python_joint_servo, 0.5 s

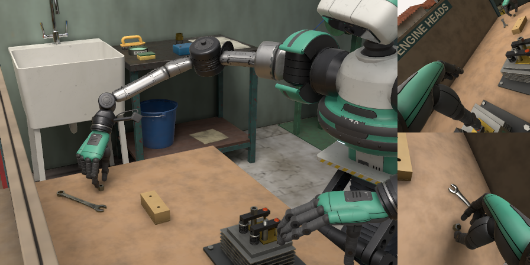R joints 104 74 -118 63 138 -48 -65, 540 -527 812, 0 0 -100, 84 54 0, 14, tips 15 26 125, 15 67 125, 6 44 74, -10 40 66, -21 39 60. L joints 28 35 3 119 73 -81 -25, 503 189 965, 24 -25 -94, -57 75 -35, 96, tips 15 12 123, 21 -106 124, 4 -106 125, -13 -107 122, -28 -104 102. Torso joints 205. Base. Camera 1060 577 1441, -58 -72 -38, -78 63 -2
right.servo_j([1.823, 1.291, -2.057, 1.097, 2.406, -0.844, -1.140])
right.gripper.move(0.014)
right.move_thumb(0.015, 0.026, 0.125)
right.move_index(0.015, 0.067, 0.125)
right.move_middle(0.006, 0.044, 0.074)
right.move_ring(-0.010, 0.040, 0.066)
right.move_little(-0.021, 0.039, 0.060)
left.servo_j([0.496, 0.615, 0.053, 2.085, 1.266, -1.410, -0.433])
left.gripper.move(0.096)
left.move_thumb(0.015, 0.012, 0.123)
left.move_index(0.021, -0.106, 0.124)
left.move_middle(0.004, -0.106, 0.125)
left.move_ring(-0.013, -0.107, 0.122)
left.move_little(-0.028, -0.104, 0.102)
torso.move(0.205)
base.move(0.000, 0.000, 0.000)

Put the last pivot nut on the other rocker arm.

right.servo_j([1.909, 1.369, -2.134, 1.287, 2.117, -0.628, -0.644])
